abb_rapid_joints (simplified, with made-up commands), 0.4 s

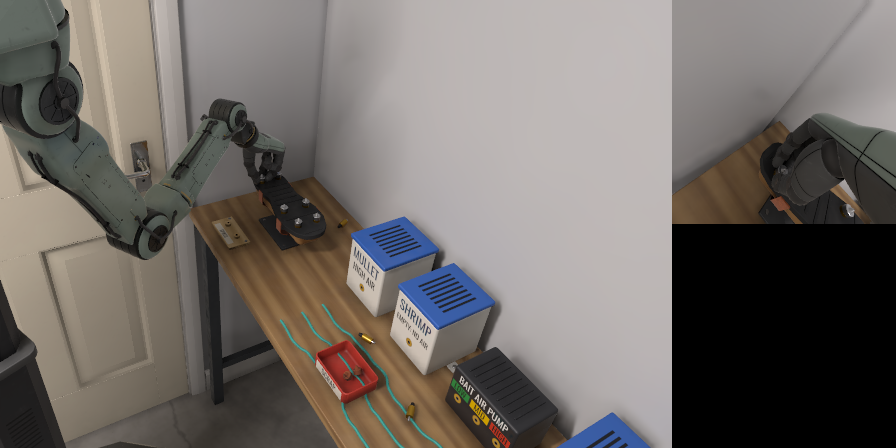R joints -11 19 98 -10 -81 15, 685 105 120, 0 0 -100, 100 -9 0, 9, tips 20 42 148, 32 68 150, 7 71 150, -13 52 67. Torso joints 749. Base. Camera -297 -788 1014, 66 43 -62, 60 -79 9
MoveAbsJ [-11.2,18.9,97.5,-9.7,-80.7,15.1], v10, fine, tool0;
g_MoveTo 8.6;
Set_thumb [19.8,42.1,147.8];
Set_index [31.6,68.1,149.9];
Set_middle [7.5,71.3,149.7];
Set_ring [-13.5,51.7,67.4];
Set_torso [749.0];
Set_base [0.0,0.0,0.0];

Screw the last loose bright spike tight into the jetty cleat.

MoveAbsJ [-11.1,18.8,97.9,-10.0,-80.9,15.2], v10, fine, tool0;
g_MoveTo 0.0;
Set_thumb [19.7,46.5,146.8];
Set_index [30.1,65.0,148.8];
Set_middle [7.5,68.8,148.7];
Set_ring [-13.5,52.0,67.0];
Set_base [-0.1,0.0,0.0];
